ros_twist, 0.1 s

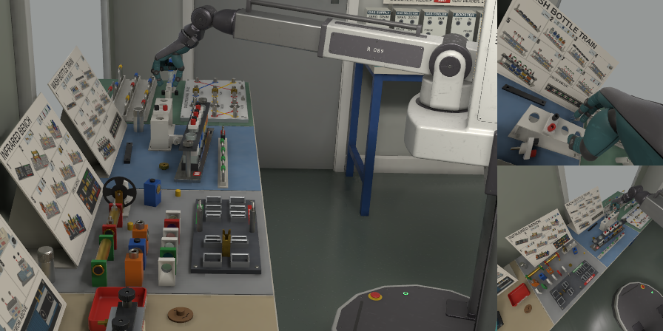R 869 15 187, -1 0 -100, 100 8 -1, 31, tips 15 25 122, 23 71 123, 6 71 123, -9 32 78, -18 32 70. Base. Camera 61 2127 849, 23 -90 -38, -96 -26 3

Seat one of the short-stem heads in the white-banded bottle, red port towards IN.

twist: {linear: {x: 0.025, y: 0.082, z: -0.102}, angular: {x: 0.02, y: 0.00, z: 0.56}}
gripper: {position: 0.049}
thumb: {thumb_x: 0.000, thumb_y: -0.015, thumb_z: 0.000}
index: {index_x: 0.000, index_y: 0.017, index_z: 0.001}
middle: {middle_x: 0.000, middle_y: 0.016, middle_z: 0.000}
ring: {ring_x: 0.000, ring_y: 0.000, ring_z: 0.000}
little: {little_x: 0.000, little_y: 0.000, little_z: 0.000}
cmd_vel: {linear: {x: 0.000, y: 0.000}, angular: {z: 0.00}}
